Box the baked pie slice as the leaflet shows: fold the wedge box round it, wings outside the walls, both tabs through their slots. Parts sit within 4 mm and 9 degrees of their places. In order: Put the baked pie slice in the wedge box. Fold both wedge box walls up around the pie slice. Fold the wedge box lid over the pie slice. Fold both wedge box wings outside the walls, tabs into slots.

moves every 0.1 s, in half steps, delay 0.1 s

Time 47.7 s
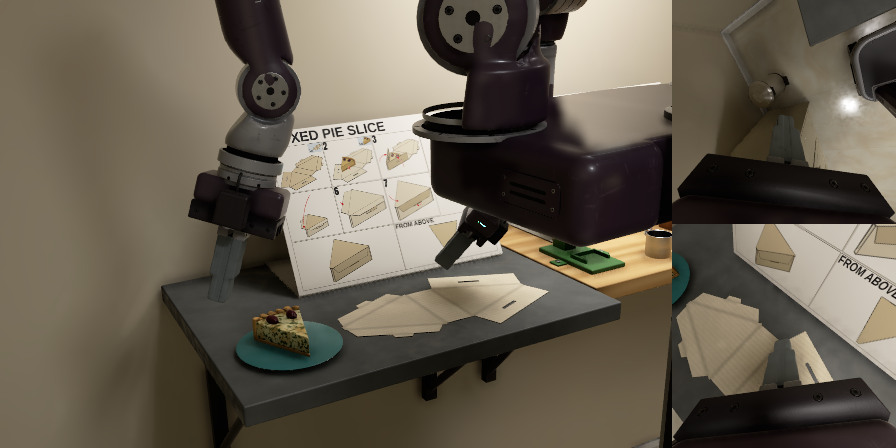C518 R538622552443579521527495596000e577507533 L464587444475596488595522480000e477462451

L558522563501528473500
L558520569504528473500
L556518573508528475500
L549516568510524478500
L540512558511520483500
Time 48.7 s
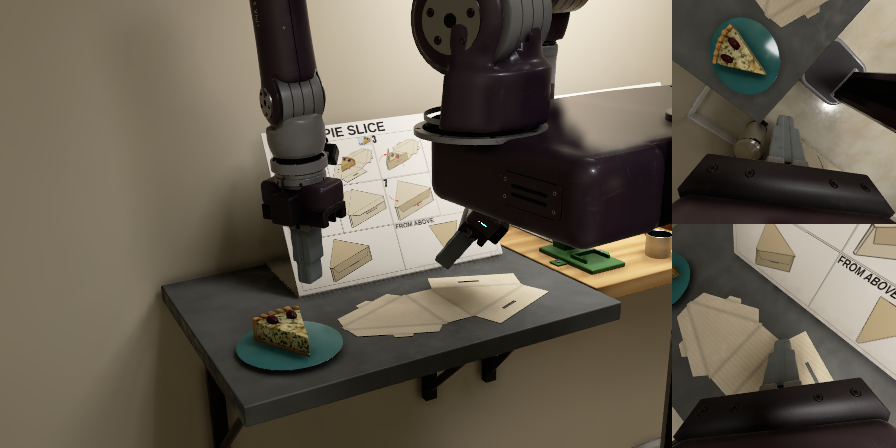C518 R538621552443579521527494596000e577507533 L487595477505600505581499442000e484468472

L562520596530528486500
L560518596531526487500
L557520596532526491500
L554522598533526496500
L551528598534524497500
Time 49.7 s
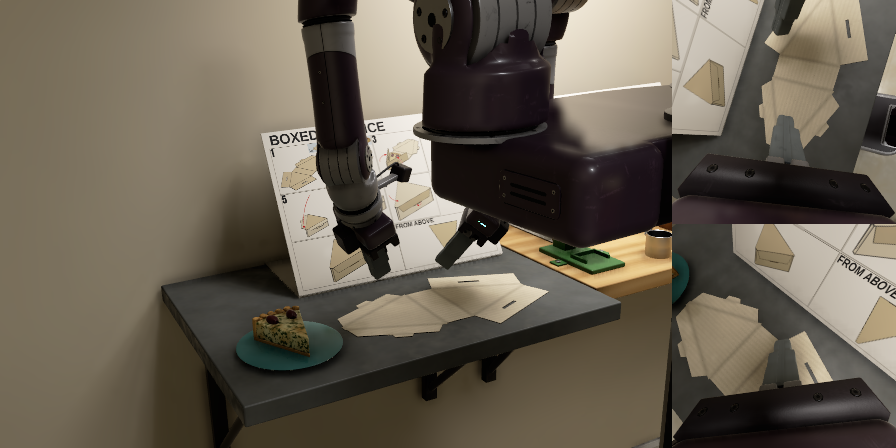C518 R538622552443579521527495596000e577507533 L511615524521587545550530419000e497493499

L503540510
L501518502
hold
hold
hold
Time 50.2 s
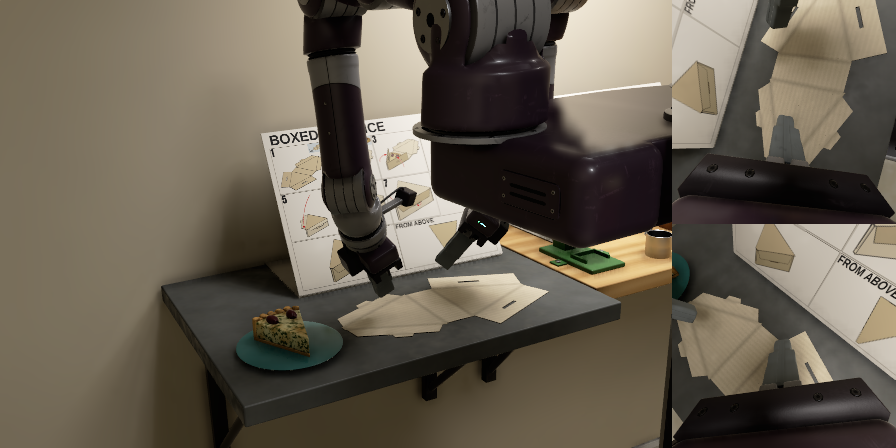C518 R538622552442579521527495596000e577507533 L512622527521585548548534419000e498504502

hold
L500496497
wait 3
R496512495 L497516500
R492528494 L493532501
R493534495 L493538501500498500500
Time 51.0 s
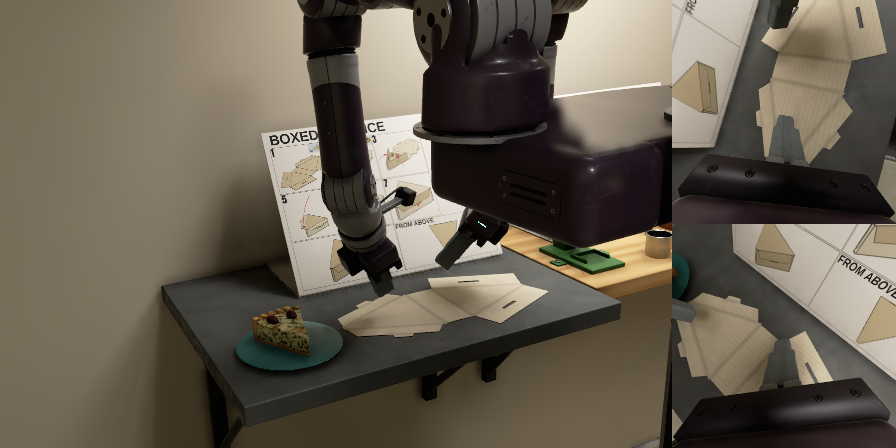C518 R538623552442579520527495596000e577510532 L511624527522585548548534419000e497507502

R497532497 L497532500
R502522499 L502524499
R502514499 L503516497
R502508499 L502510499
R502508499 L500508497
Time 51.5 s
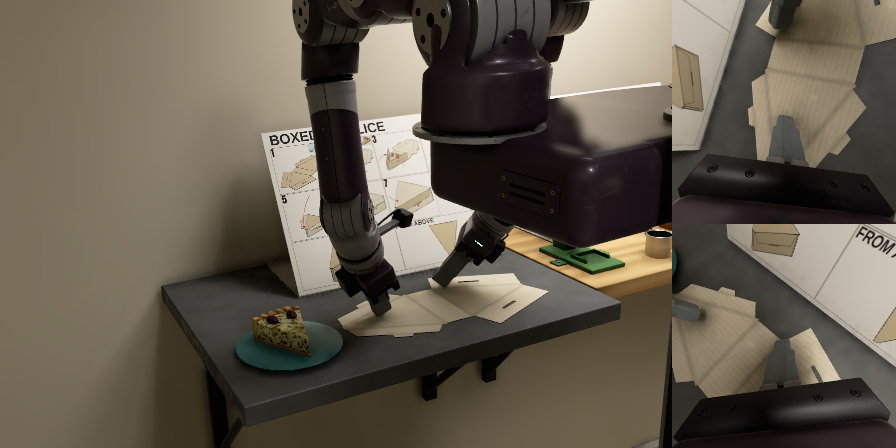C518 R537630552442579520527495596000e576516532 L511631527521585548549534419000e497512502

hold
hold
hold
L497504500500502500500
L497504503500504500500
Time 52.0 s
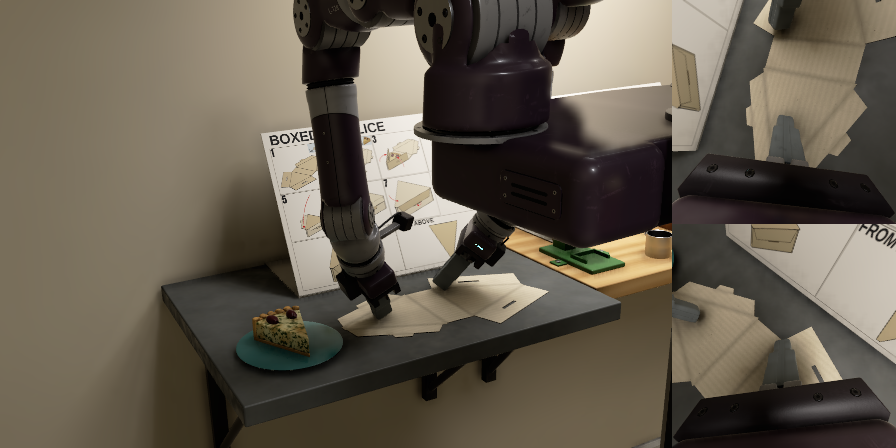C518 R537631552442579521527495596000e576517533 L511631527521585549549534419000e497514502

L492504506500508500500
L487504513501512502500
L484504518501514502500
L484506521501518502500
L482506528501520502500
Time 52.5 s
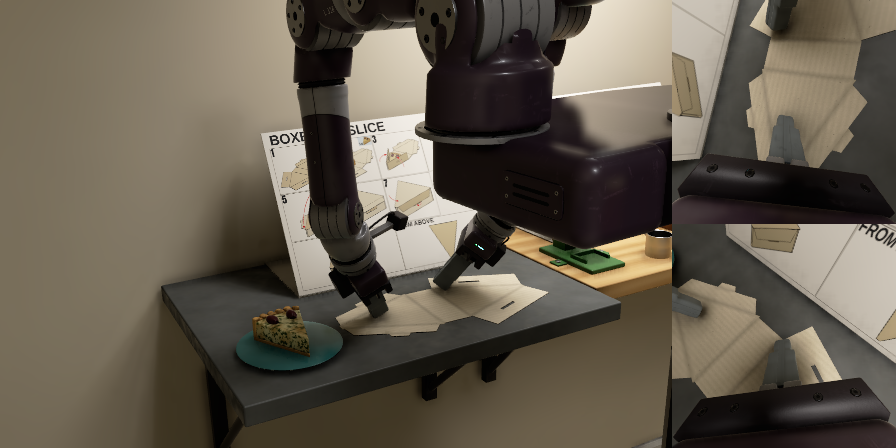C518 R537631551442579521527495596000e576517533 L509631529526585546541534415000e494514501

L483506530501520502500
L484506531501520502500
L486504530501520502500
L489506525501518502500
L492504522501514502500
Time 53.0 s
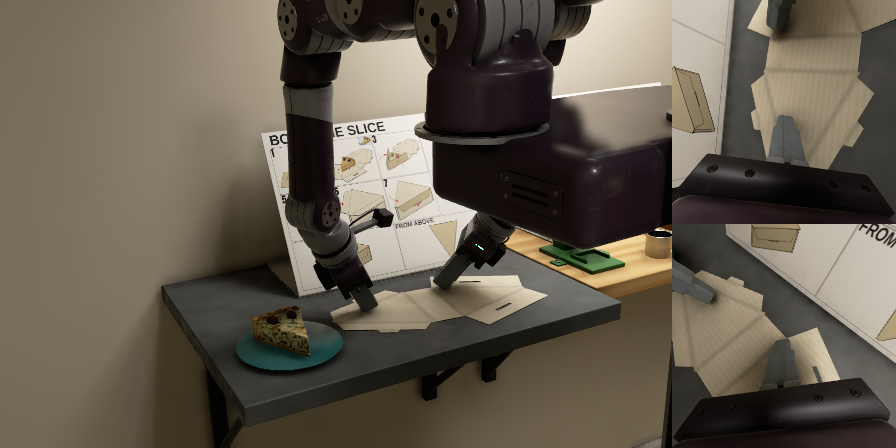C518 R537631551442579521527495596000e576517533 L506631535534585540525533409000e492514501

L497506513
hold
hold
L501504504
R500498500 L499506506
R499498498 L499506511
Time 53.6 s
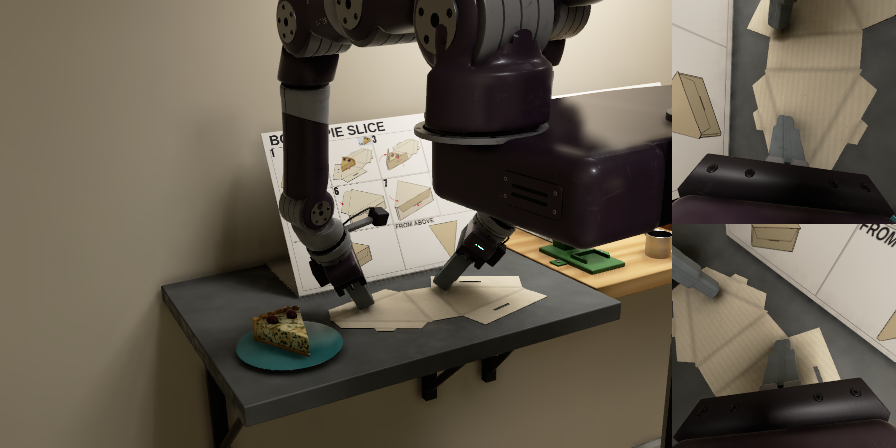C518 R537631551443579520527495596000e576517533 L505631537536585539521533408000e492515501

L496506517
R499500498 L494506524
R500500497 L495506522
R502500496 L495506528
R502498496 L495506525
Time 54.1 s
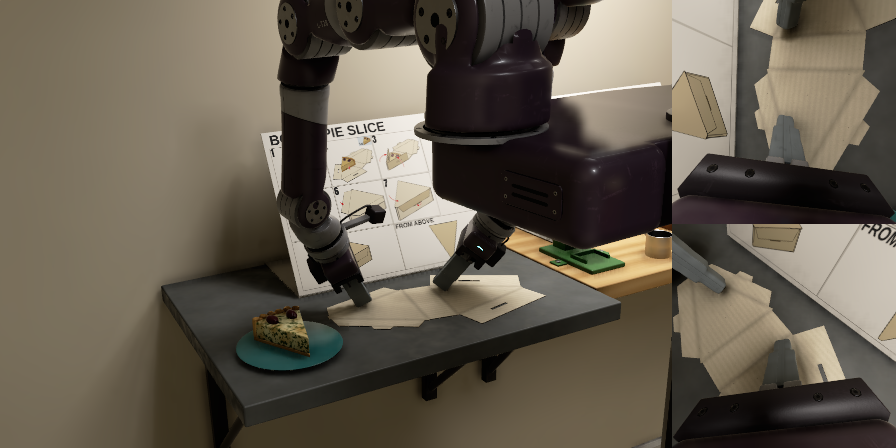C518 R537631551442579521527495596000e576517532 L503631540536585539521533408000e492516501

L495506528
R500500497 L498506523
L500506521
L500506513
hold
